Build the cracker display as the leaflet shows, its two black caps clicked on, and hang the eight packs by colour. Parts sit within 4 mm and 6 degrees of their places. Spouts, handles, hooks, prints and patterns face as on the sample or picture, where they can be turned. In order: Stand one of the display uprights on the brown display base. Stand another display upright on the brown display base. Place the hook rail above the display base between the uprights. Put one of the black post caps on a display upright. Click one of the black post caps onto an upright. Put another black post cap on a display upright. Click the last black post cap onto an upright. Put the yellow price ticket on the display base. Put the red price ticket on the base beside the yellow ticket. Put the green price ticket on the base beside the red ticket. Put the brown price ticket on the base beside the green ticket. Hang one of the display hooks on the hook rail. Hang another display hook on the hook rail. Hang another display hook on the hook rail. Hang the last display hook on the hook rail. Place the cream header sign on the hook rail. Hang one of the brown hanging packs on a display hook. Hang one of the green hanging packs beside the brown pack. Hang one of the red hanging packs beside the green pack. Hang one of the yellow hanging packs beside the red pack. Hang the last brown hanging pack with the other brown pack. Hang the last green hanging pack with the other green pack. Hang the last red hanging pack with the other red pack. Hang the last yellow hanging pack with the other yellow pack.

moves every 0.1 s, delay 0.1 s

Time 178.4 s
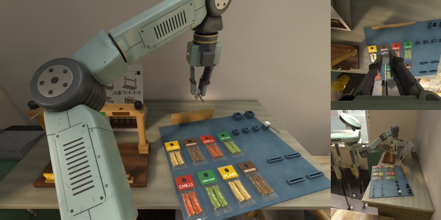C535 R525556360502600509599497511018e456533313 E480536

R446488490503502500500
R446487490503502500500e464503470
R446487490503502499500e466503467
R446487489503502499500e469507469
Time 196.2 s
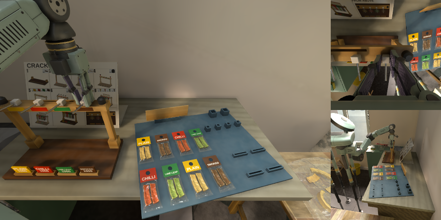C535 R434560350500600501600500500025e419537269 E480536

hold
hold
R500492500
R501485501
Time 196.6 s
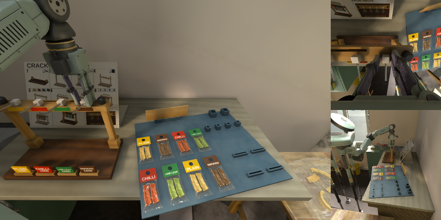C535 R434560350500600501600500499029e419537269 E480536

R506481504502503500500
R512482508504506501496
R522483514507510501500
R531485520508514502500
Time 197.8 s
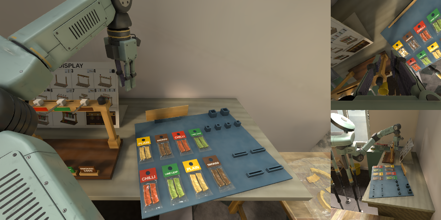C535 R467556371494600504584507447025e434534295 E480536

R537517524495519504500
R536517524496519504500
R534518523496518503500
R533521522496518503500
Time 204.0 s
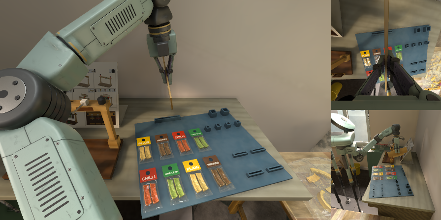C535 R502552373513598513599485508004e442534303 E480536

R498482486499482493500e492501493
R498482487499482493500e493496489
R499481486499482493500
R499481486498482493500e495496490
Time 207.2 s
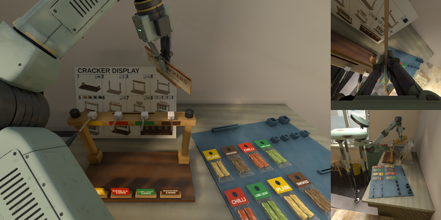C535 R500536361524595520578469555004e438532296 E480536

B506509500
hold
hold
hold
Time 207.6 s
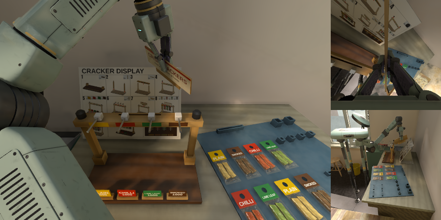C535 R500536361524595520578469555004e436532296 E480536

hold
hold
hold
R499500499500499500500
R496499495498496499500
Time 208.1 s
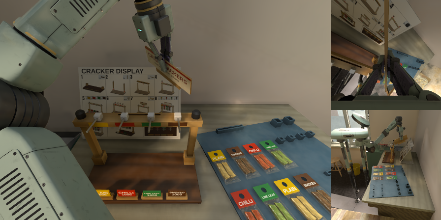C535 R500536361523595520578469555004e436532296 E480536

R492498490496492499500
R489497485494488498500
R487498482493485498500
R486499482492484498500
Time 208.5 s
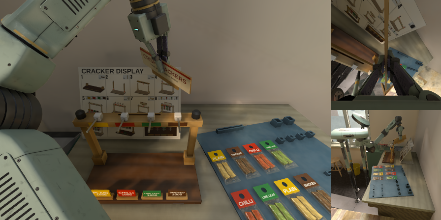C535 R498536359523595519573470562004e435531293 E480536

R486499483492484498500
R487500484492484498500
R488501484492484499500
R488502484492484499500
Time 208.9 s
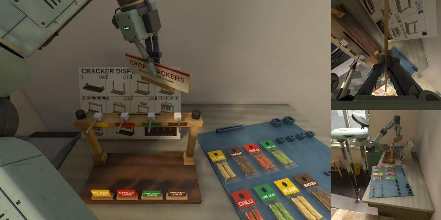C535 R491536350522597513552477582004e431529286 E480536

R488504485493484499500
R488506485493484499500e492501486
R488507485492484499500e491506492
R488510486492484500500e490510495
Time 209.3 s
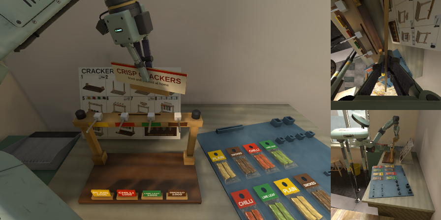C535 R487537345521597509534484593004e429528279 E480536

R488513486492484500500e490508492
R490516487493486500500
R491517488493488501500
R494515493496492501500
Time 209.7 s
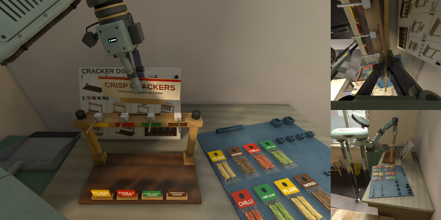C535 R482543338520598502508496600004e424532275 E480536

R497511497498496500500
R499506499
hold
hold
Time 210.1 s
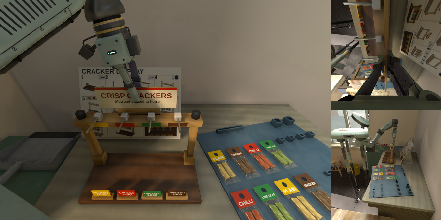C535 R480548336520598500500500600004e422533272 E480536

hold
hold
R500504500
R501509499501500500500
R500512499
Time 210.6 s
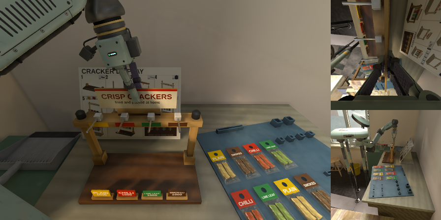C535 R480549336520598500500500600004e422533272 E480536

R500513500
R500511500
R500508501
R500504500
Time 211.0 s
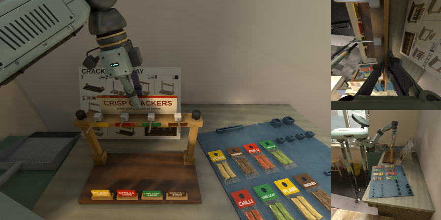C535 R480554336520598501500499600004e420535271 E480536

hold
hold
hold
hold
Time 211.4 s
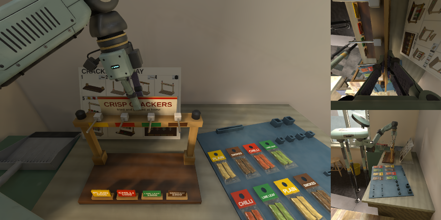C535 R480555336520598501500499600004e420536271 E480536

hold
R500500498
R499500496
R499500495
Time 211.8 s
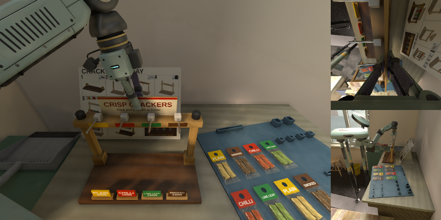C535 R480554335520598501500499600004e420536271 E480536

R500500496
hold
hold
R500501501
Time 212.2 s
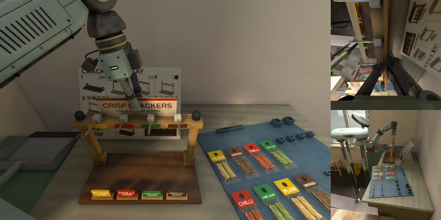C535 R480554334520598501500499600004e419536269 E480536

R500502504
R500503505
R500503506
R500503506
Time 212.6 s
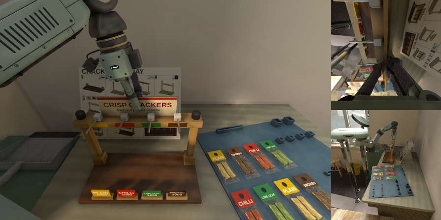C535 R480555335520598501500499600004e420536270 E480536

R500503506
hold
hold
hold
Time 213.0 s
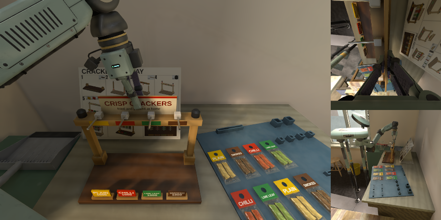C535 R480555337520598500500500600004e420536272 E480536

R500502500
R500502498
R500502497
R500501497
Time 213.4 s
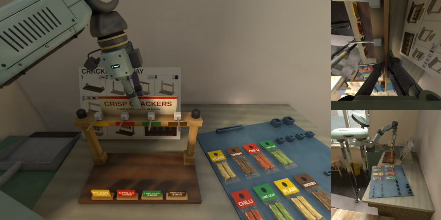C535 R480555336520598501500499600004e420536271 E480536

hold
hold
hold
hold
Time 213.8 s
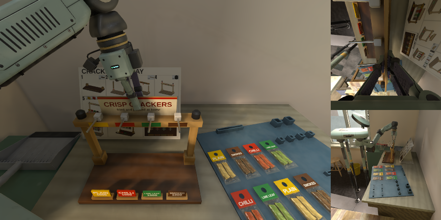C535 R480555336520598500500499600004e420536271 E480536

R500501500500500500512
hold
hold
hold
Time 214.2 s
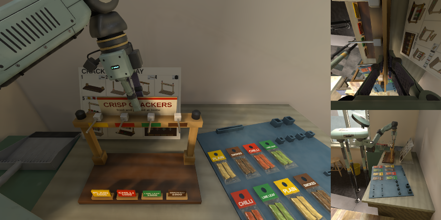C535 R480555336520598500500499600013e420536271 E480536

hold
hold
hold
hold
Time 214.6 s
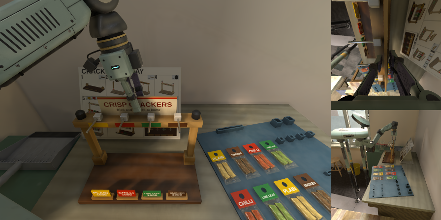C535 R480555336520598500500499600018e420536271 E480536

hold
hold
hold
R500494500
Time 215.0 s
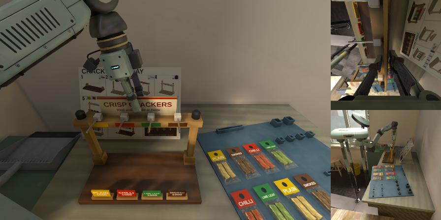C535 R480555336520598500500499600018e420536271 E480536

R500487500e504496504
R500478500e507492505
R500473501e510489505
R500472505503502499500
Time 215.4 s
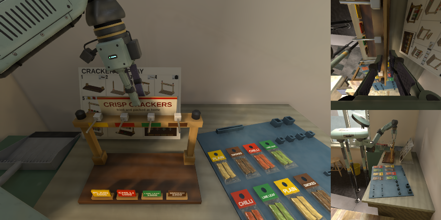C535 R480548336520598500500499600018e421534272 E480536

R501476510507505498540
R500480514510507497540
R500483517512509496540
R500486520513509496540
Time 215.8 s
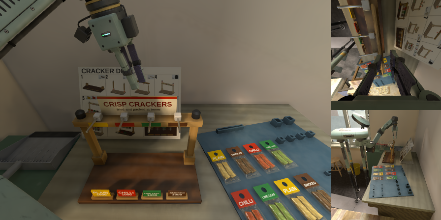C535 R480538340523597509508489599024e424531274 E480536

R501488520513509497540
R501491517511507498534
R501494512508504498500
R500497506504502499500
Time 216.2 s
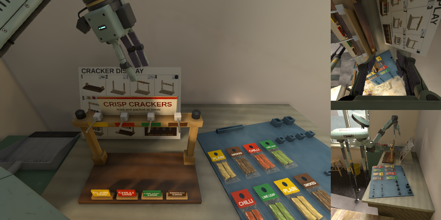C535 R480533348529593522518472594059e423534277 E480536

R500499502
hold
hold
B498499500
B491495500
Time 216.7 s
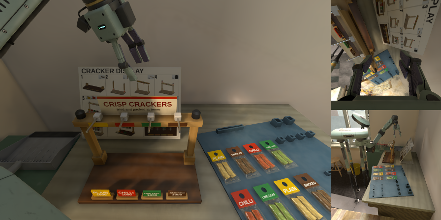C535 R480533349530592524519470593070e423534277 E480536

B481490500
B471484500
B462480500
B454476501
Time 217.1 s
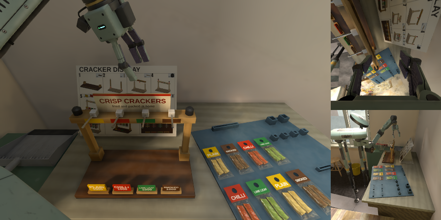C535 R480533349530592524519470593070e423534277 E480536

B448473501
B443470500
B441469500
R500500500 B440468500
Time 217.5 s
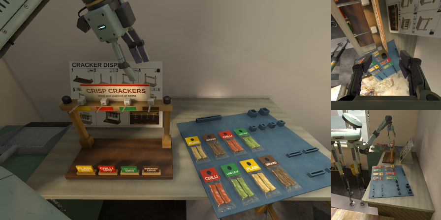C535 R480533349530592524519470593070e426534275 E480536

B439468501
B443470501
B447472500
B453475500
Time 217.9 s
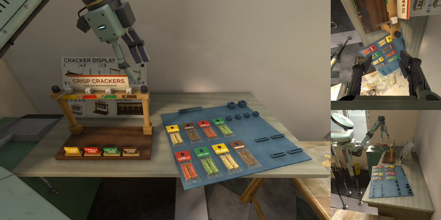C535 R480532349530592524519470593070e425534275 E480536

B459479500
B468483500
B477488500
B488493500
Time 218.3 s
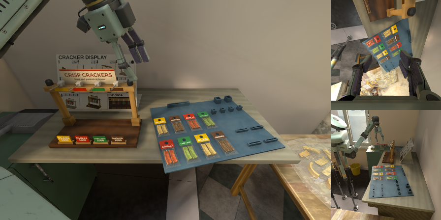C535 R480532349530592524519470593070e423534277 E480536

hold
hold
hold
hold
